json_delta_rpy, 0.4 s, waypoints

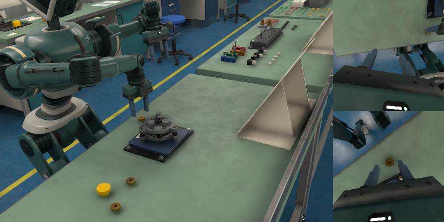R 312 91 45, 1 0 -100, 35 94 0, 52. L 272 326 186, 19 -8 -98, -36 -93 0, 61. Base. Camera 1059 -863 669, -48 74 -46, 85 52 -6

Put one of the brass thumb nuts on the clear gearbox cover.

{"right": {"position": {"x": 2.7, "y": 2.2, "z": -16.3}, "rotation": {"roll": 0.4, "pitch": 0.0, "yaw": -0.6}, "grip": 0.39}, "left": {"position": {"x": 0.1, "y": 0.2, "z": -0.1}, "rotation": {"roll": 0.0, "pitch": -0.3, "yaw": -0.5}}, "base": {"forward": 0.1, "left": 0.0, "turn_left": 0.0}}
